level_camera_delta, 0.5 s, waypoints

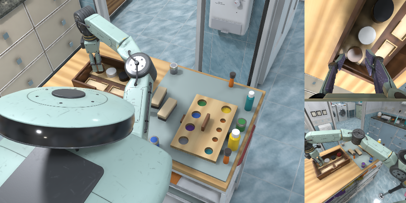R -318 932 1059, 0 100 0, 5 0 -100, 57. Base. Camera 997, -6 75 66, 100 8 0

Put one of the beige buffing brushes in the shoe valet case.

R584451441500460500500 B500500500
